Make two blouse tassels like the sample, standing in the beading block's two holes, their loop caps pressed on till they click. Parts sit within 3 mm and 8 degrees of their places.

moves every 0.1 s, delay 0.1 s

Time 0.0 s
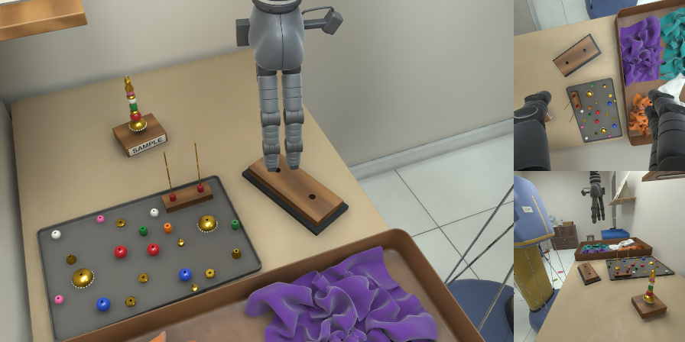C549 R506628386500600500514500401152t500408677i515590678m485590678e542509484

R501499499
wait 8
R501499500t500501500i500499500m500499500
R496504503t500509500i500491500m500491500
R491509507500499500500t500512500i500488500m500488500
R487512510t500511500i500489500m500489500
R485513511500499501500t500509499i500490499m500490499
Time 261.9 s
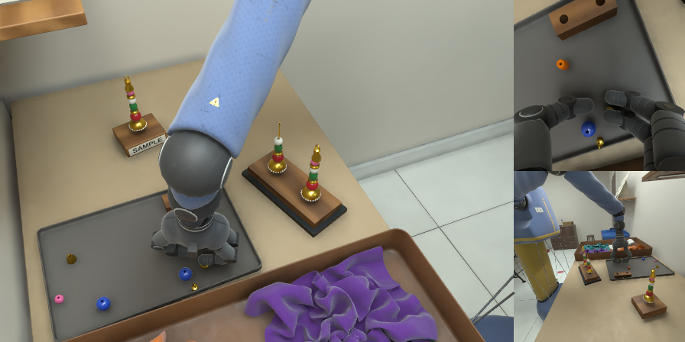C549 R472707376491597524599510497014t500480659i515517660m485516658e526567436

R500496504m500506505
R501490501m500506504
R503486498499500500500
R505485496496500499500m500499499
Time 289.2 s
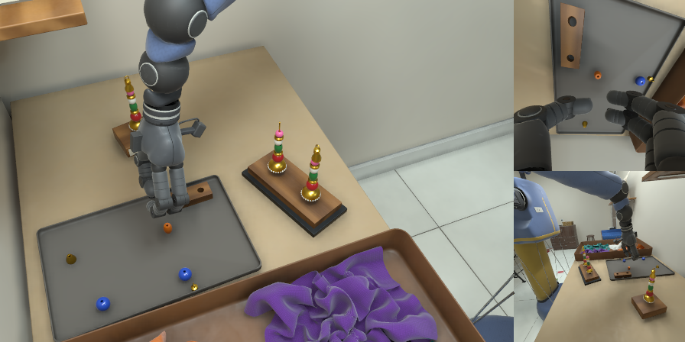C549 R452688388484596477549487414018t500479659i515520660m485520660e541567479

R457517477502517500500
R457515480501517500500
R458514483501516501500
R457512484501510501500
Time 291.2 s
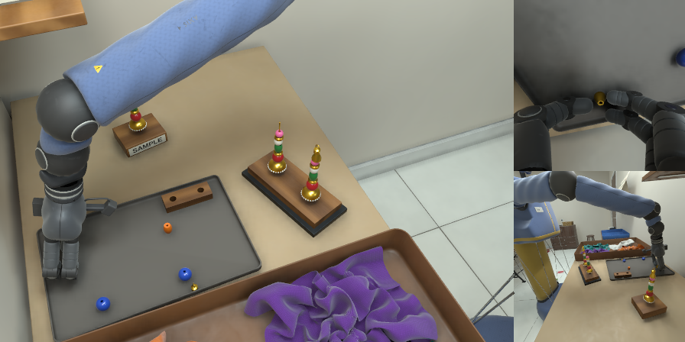C549 R411709372478597486515489402018t500479659i515520660m485520660e524589429

Rt500505500i500496500m500496500
Rt500506500i500495500m500495500
Ri500495500m500495500
Rt500504500i500495500m500495500
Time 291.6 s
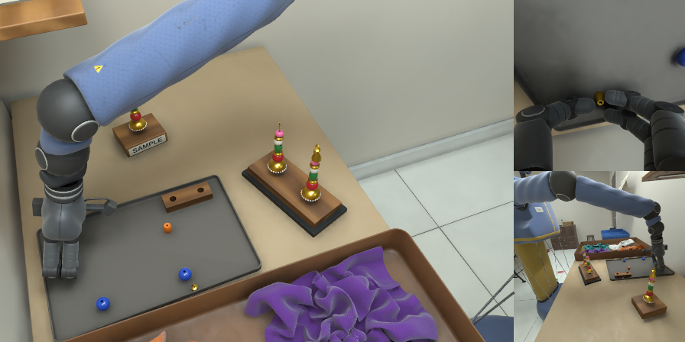C549 R411709372478597486515489402011t500483659i515517660m485516660e524589429

Rt500498500i500500499m500495500
Rt500498499i500500499m500495500
Rm500495500
Rt500501499m500500499
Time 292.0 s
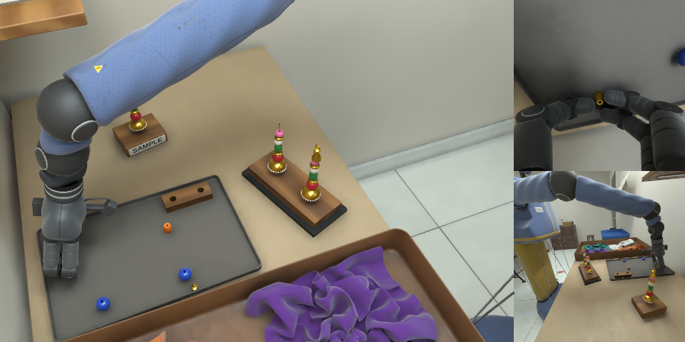C549 R411709372478597486515489402009t500482659i515516660m485511660e524589429

Rt500503499i500499500m500500499
hold
R502496499i500498500
R502489499
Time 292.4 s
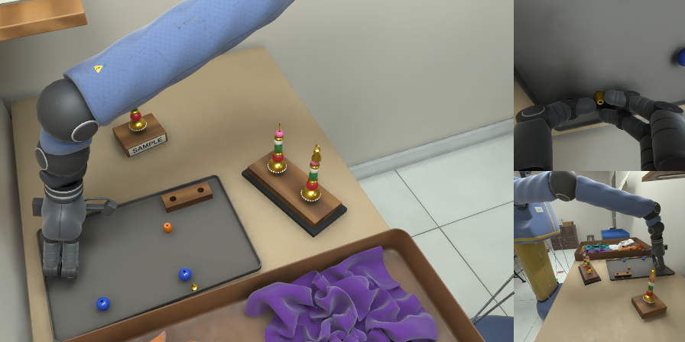C549 R411709372478597486515489402007t500484658i515516660m485510659e524588430

R504481500m500499500
R516480503
R531484506t500502499i500498499
R541487510500498500500
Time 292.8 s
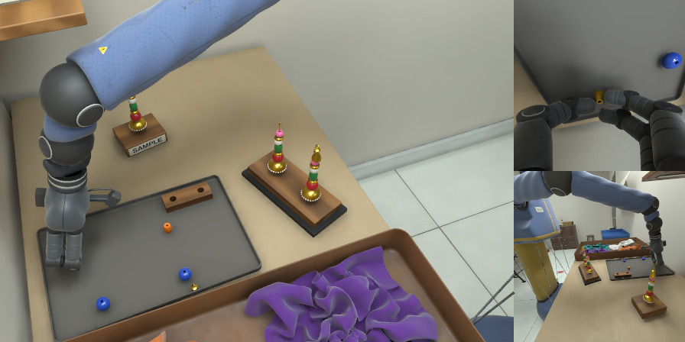C549 R418702374478597486515489402007t500484658i515516660m485509659e526582441

R545488512500494499500e510485544
R546488514500489499500e513482540
R545485516500485499500
R546483520500483499500
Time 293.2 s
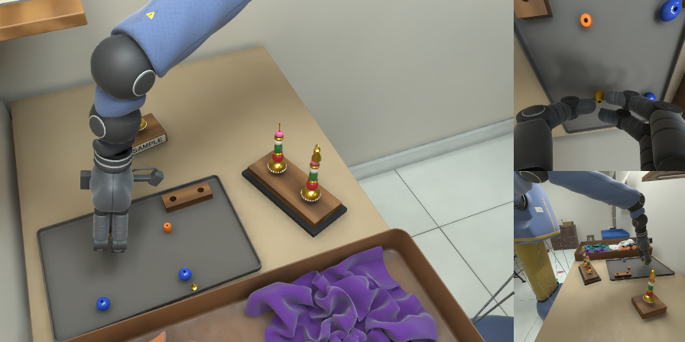C549 R435697379479596484527490404006t500484658i515516660m485509659e530576457

R546480523500482499500
R545479524500481499500
R545479524500481498500e522485537
R545479525500481498500e524483536
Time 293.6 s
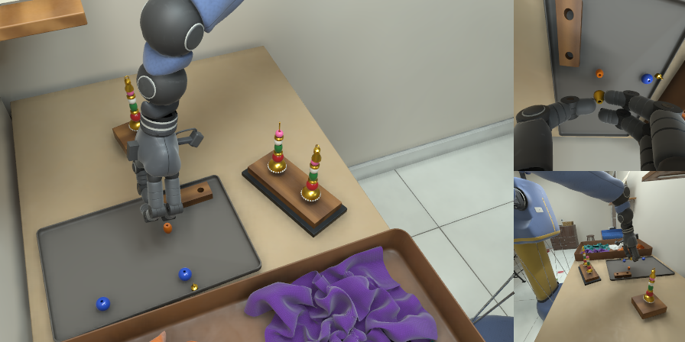C549 R455689390484596479552490415006t500484658i515516660m485509659e540568478

R544478524500481499500e525483534
R544479524500481499500
R545479524500481498500
R545479525501481498500
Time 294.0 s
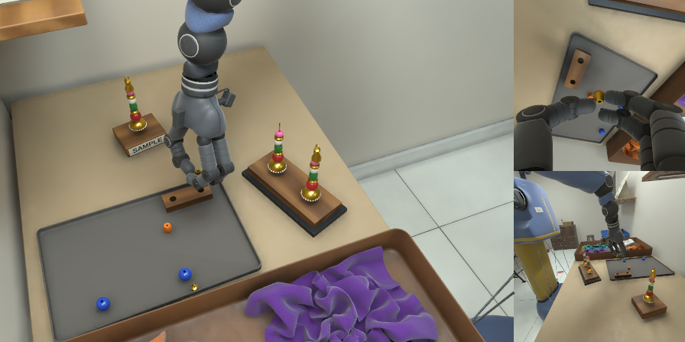C549 R474680401490596475573490433006t500484658i515516660m485509659e552561495

R545478524501481499500e528489529
R544478524500481499500e528488526
R544479524500481498500
R544479523500482499500
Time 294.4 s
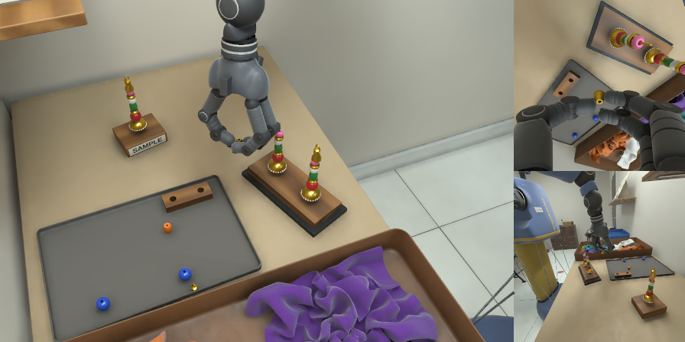C549 R494671412498597474589490456006t500484658i515516660m485509659e566555509

R541480521501483499500
R533484517501486499500
R523489511500490498500e513496509
R512494505500494498500
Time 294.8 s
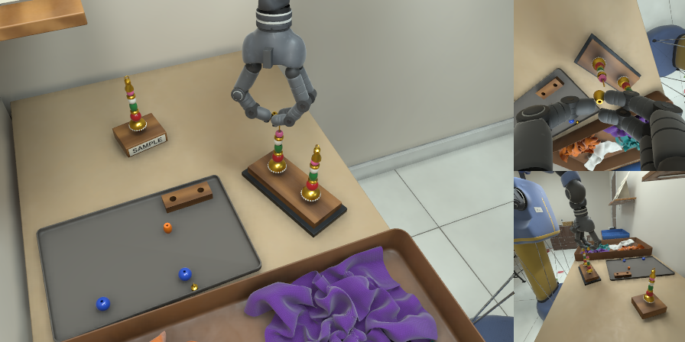C549 R510663422504597474597490479006t500484659i515516660m485509659e580553520

R504497501501498499500
hold
hold
R502501499497500502500
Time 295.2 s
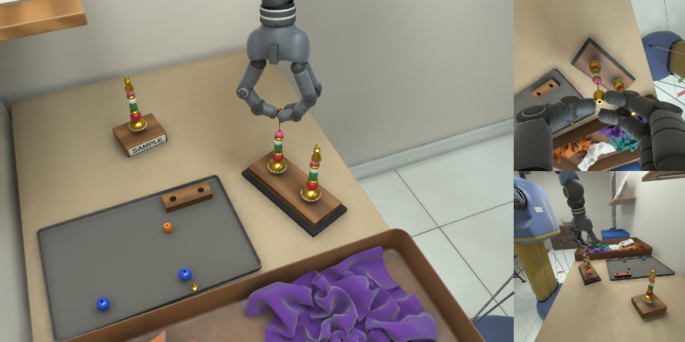C549 R511663422506597475597489480006t500484658i515516660m485509659e580553520

R502503499494500504500
R502503500494500504500
R501503499496500503500
R501503498
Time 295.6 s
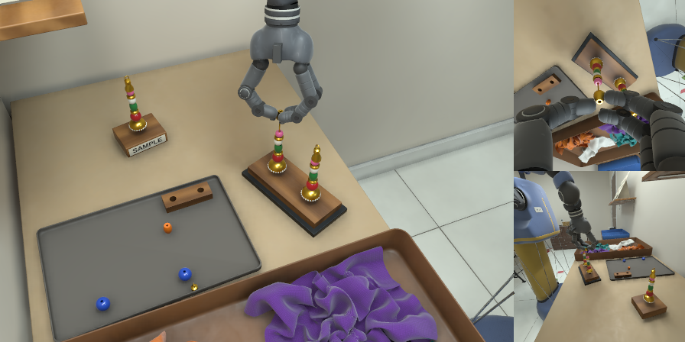C549 R511664422501595468598493481006t500484658i515516660m485509659e584556525

R501503498
R501503499
R501503500
R501504500
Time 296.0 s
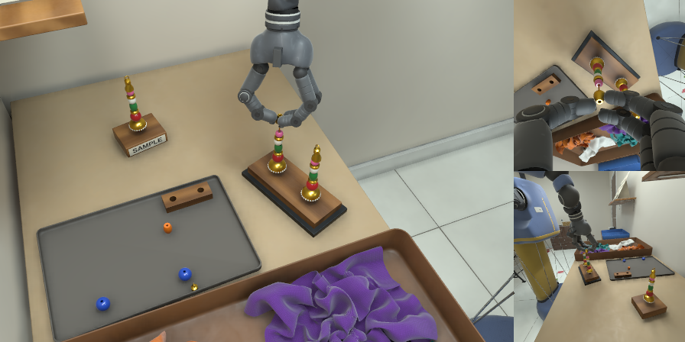C549 R511667422500595467598493481006t500484658i515516660m485509659e585558526

R502506499
R502510498t500502500i500497498
R501513499
R501508499
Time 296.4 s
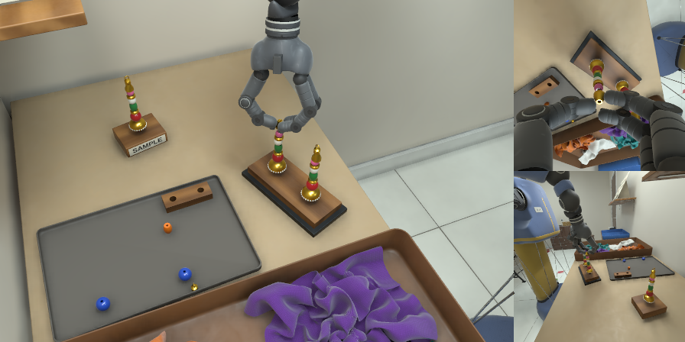C549 R511671422501594467598493481006t500484659i515516660m485509659e584560525

R501501499
Rt500502499i500499501m500499500
hold
Rt500496500i500504502m500508501
